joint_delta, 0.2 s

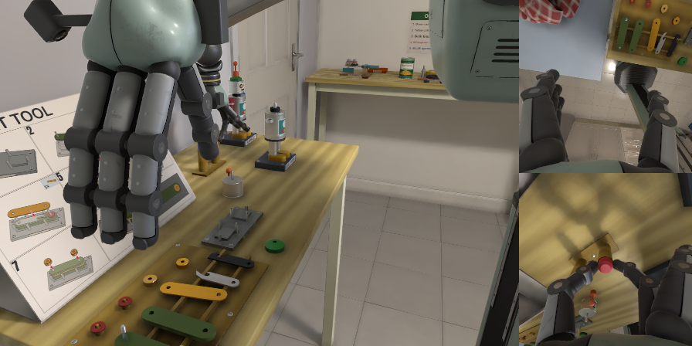R joints 97 28 -124 65 -64 18 -105, 641 -283 933, -1 0 -100, -58 -82 1, 19, tips 0 -19 145, 23 100 132, 0 17 147, -23 100 131. L joints 5 124 -3 129 -69 27 -138, 357 432 1147, 0 0 -100, 0 -100 0, 126, tips 0 76 145, 23 -74 147, 0 -74 147, -23 -74 147. Torso joints 817. Base. Camera 201 685 1269, 28 -88 -39, -96 -30 -1

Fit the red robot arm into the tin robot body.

R502500500500498501500484t500507497i500500501m500487494r500499501 B500500500
